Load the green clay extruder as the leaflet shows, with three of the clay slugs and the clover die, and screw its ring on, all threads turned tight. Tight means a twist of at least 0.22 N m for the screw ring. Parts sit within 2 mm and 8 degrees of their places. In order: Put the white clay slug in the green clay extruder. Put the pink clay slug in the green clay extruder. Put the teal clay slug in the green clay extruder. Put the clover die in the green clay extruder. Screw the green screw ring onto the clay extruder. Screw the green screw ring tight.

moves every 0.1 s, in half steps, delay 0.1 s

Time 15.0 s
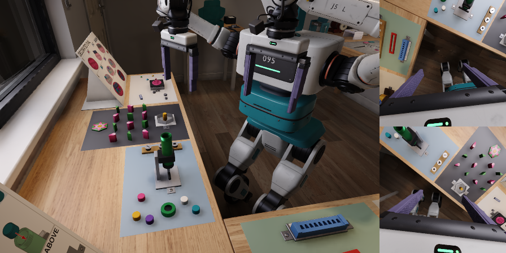C533 R490586449500600500434500575128e479533521 L553578398500600500434500575128e615530361

hold
B505500495
B518500483
B533499468
B545498457
R496502500 L496502500 B550498452
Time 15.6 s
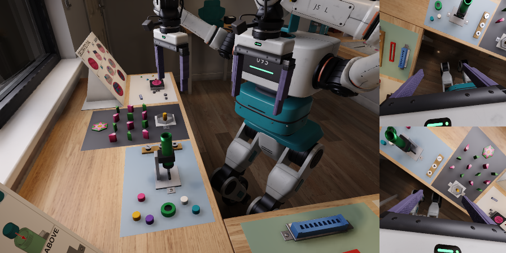C533 R481586450500600500439500580128e476533523 L540578395500600500439500579128e604530356

B548498454
B538499463
B523499478
hold
hold
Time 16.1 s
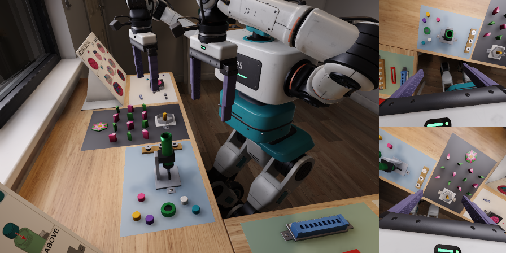C533 R461586453500600500451500587128e465533527 L512579391501600500450500587128e567530342

R504498500 L504498500
hold
hold
hold
R495500508 L493500489500500500460
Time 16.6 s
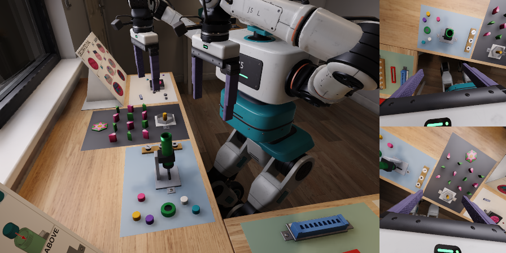C533 R462586453500600500450500587128e465533527 L513578391500600500450500587128e567530343

R488500521 L484500475500500500460
R476500542 L470500452500500500460
R467500559 L456500434
R462500566 L451502424
R460500566e513520551 L451504424498500500460e490510499
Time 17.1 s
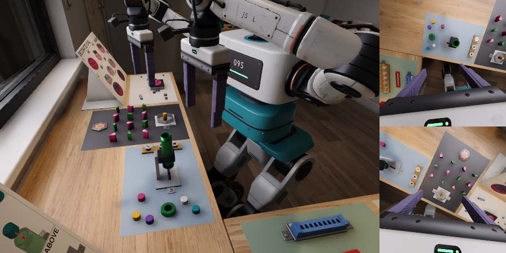C533 R456586463500600500450500587128e466536534 L505578379500600501450499587097e566533341

R465500559 L458506435498500500460e494498505
R474500546 L468510451498500502463e498492504
R483500530 L475532464498500502500e500506496
R489500517 L484560473e499522488
L488584481e502534482
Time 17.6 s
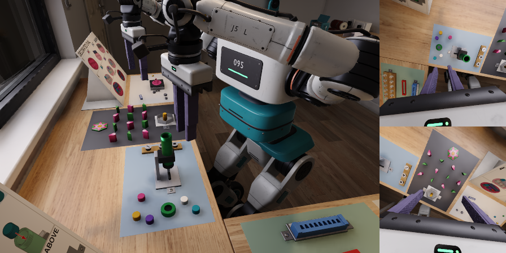C533 R449586476500600500450500587128e468541545 L496584365500600500450500587032e565535341

R498500502 L493598489e504540480
L495604492e502542482
L495604494e498548482
L498602496
L498594498
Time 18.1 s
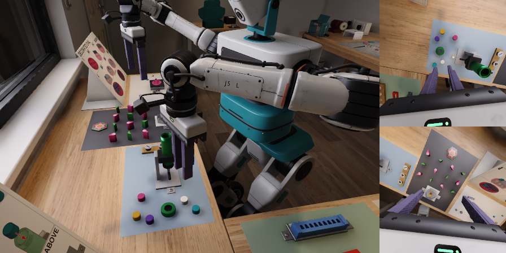C533 R448586476500600500450500587128e469541545 L494611362500600500450500587032e565546336

L500578500
L500562500
L500542500
L500524500
L500510500
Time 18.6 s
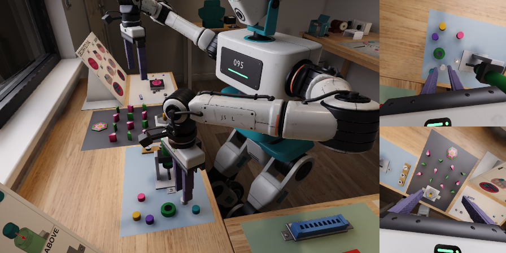C533 R449586476500600500450500587128e469541545 L494629362500600500450500587032e564555334

hold
hold
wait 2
L500512500
L502522502
L502524502
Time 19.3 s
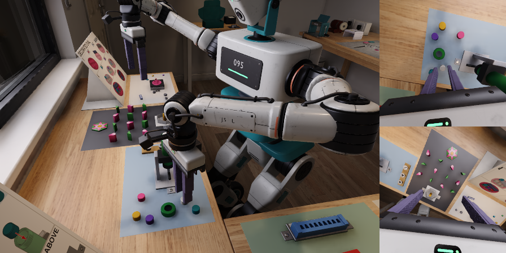C533 R449586476500600500450500587128e469541545 L494631362500600500450500587032e564556334

L500520500
L500512500
hold
L500500500
hold
L500500500500500500486
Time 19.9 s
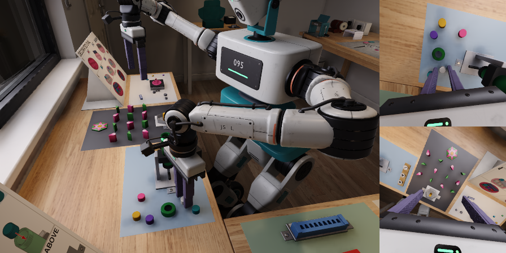C533 R449586476500600500450500587128e469541545 L494635362500600500450500587032e563558333

hold
hold
hold
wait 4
L500490500
L500474500
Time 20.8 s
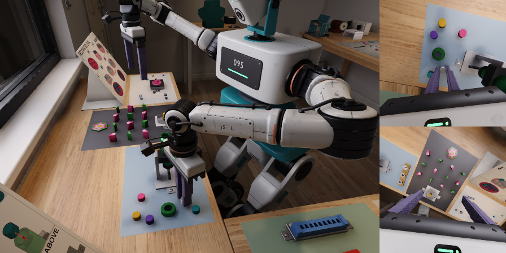C533 R449586476500600500450500587128e469541545 L495635362500600500450500587020e563558333

L498452504e502476504
L497432508e499464508
L493416513e493460513
L490410519e489460515
L488408523e484460520
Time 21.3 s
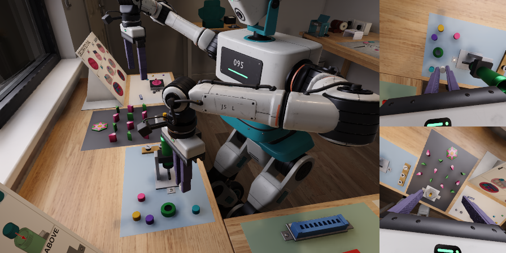C533 R449586476500600500450500587128e469541545 L494620364500600500450500587020e563551335

L486408527e480458524
L483412534
L478420544
L473436553
L471452557
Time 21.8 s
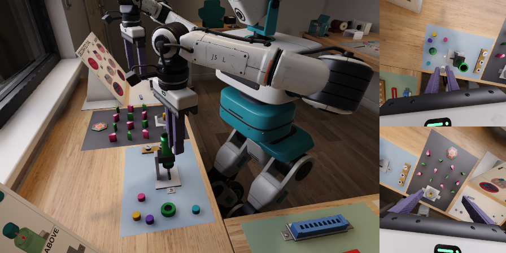C533 R449586476500600500450500587128e469541545 L489596373500600500450500587020e557540342

L475470552
L478486544
L485494529e482488522
L492498519
L497500508
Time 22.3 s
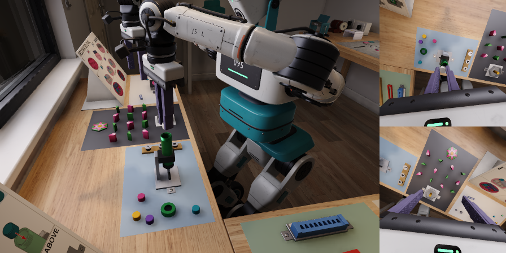C533 R448586476500600500450500587128e469541545 L483588385500600500450500587020e548535351

hold
hold
hold
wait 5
L498510500
L498522500
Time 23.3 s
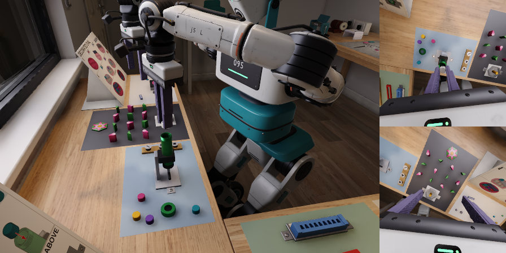C533 R449586476500600500450500587128e469541545 L482588386500600500450500587020e547535351

L500532500
L502534500
L500528500
L500520500
L500510500
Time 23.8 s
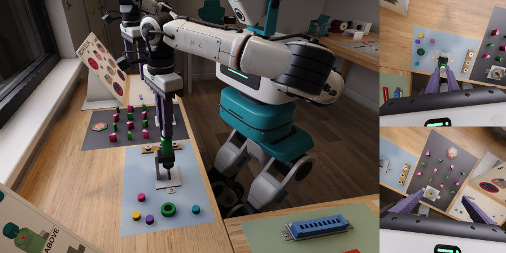C533 R449586476500600500450500587128e469541545 L482596386500600500450500587020e547538350

hold
hold
L500502500
L500504500
L500506500
R500500500
hold
hold
L500502500500500500520
L500500500
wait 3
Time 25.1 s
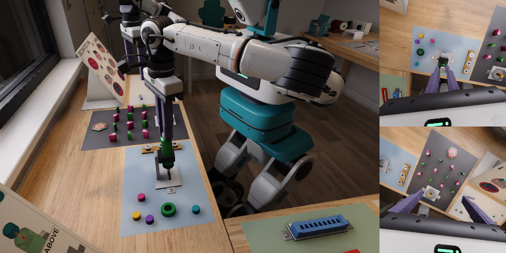C533 R449586477500600500450500587128e469541545 L482597386500600500450500587020e547539349

hold
L500498500
hold
hold
hold
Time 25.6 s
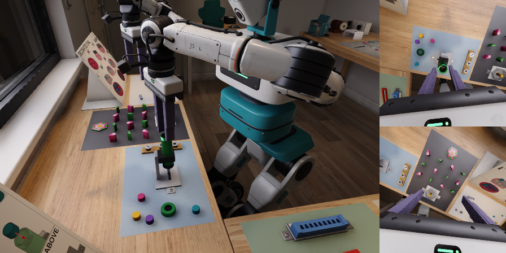C533 R449586477500600500450500587128e469541545 L482597386500600500450500587040e547539349

L498490498500500500492
L495478494
L484472481
L471474464
L460496451e485502511
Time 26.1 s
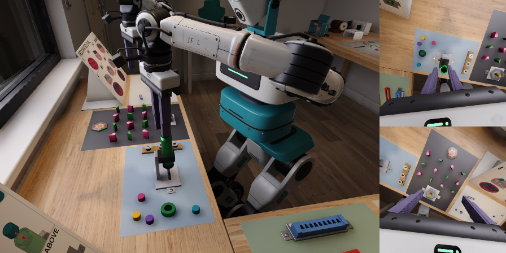C533 R449586477500600500450500587128e469541545 L480592383500600500450500587032e546538350

L453524446e481514508
L455554448e478528502
L462574455
L469586463
L473588470
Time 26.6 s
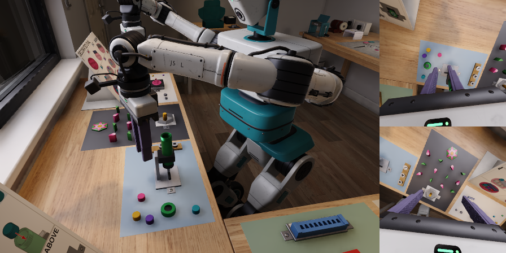C533 R449586476500600500450500587128e469541545 L469604370500600500450500587032e541543352

L480586478
L486582483e492536495
L491568489e496526496
L495552494
L498536498
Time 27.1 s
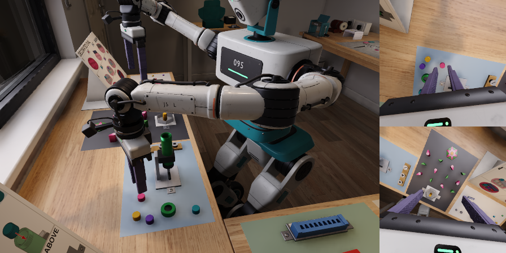C533 R449586476500600500450500587128e469541545 L464625365500600500450500587032e538554351

L500522500
L500508500
hold
hold
L502512500
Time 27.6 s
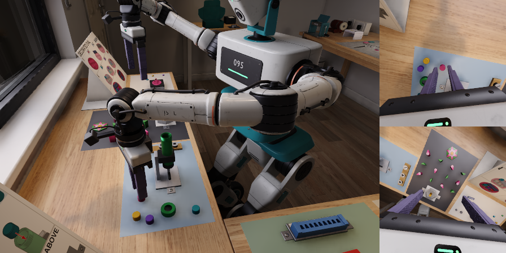C533 R449586477500600500450500587128e469541545 L464630365500600500450500587032e538557350

L504522500
L504524500
L500520500
L500512500
hold
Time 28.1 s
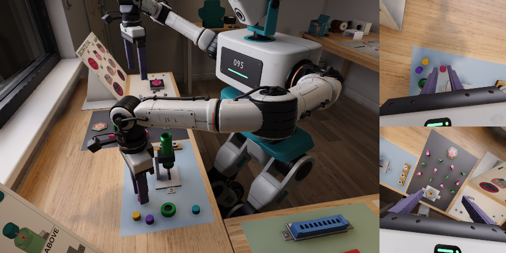C533 R449586476500600500450500587128e469541545 L465635365500600500450500587032e538559349

hold
L500500502500500500486
hold
L500500500
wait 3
L500486500
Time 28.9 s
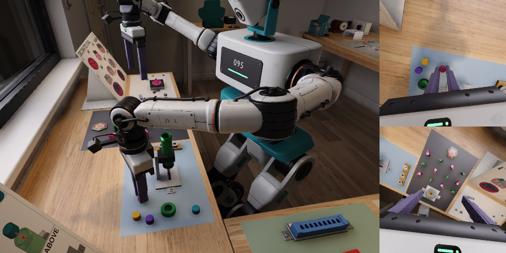C533 R449586476500600500450500587128e469541545 L465635365500600500450500587020e538560349

L502470502
L507444507
L511422515e508454503
L516406519
L518400522
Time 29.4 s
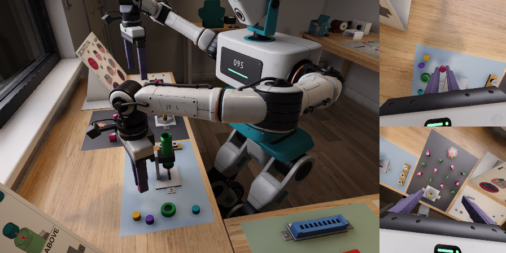C533 R449586476500600500450500587128e469541545 L466623367500600500450500587020e539554349

L520400524
L522402526
L527406532e513452513
L532416539e515452513
L538442547e517466507
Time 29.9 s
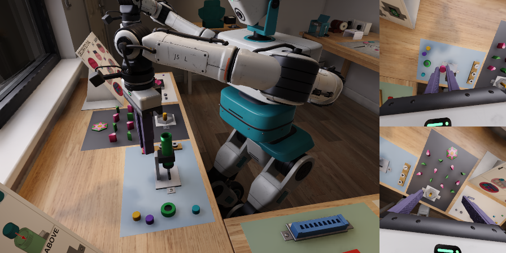C533 R449586476500600500450500587128e469541545 L472596374499600500450500587020e543541351

L542472548e518480498
L538504543e515494491
L529524534e509502489
L516528521
L505522508
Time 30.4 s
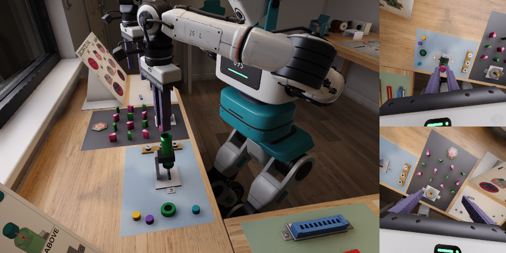C533 R449586476500600500450500587128e469541545 L482590386499600500450500587020e547536351

L500512502
hold
hold
L500508498
L500516498
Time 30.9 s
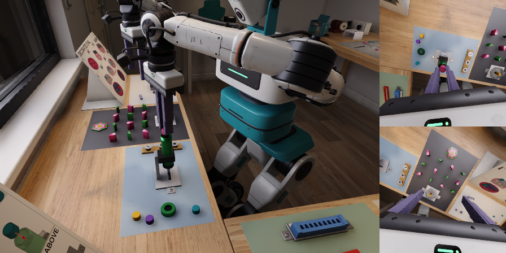C533 R449586477500600500450500587128e469541545 L483593387500600500450500587020e547537350

L500518500
L500512500
L500506500
hold
hold
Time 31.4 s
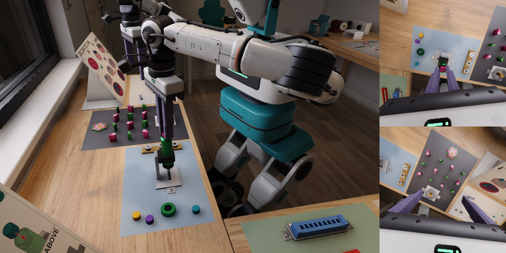C533 R449586477500600500450500587128e469541545 L483597386500600500450500587020e547538349

hold
L500500500500500500520
hold
hold
hold
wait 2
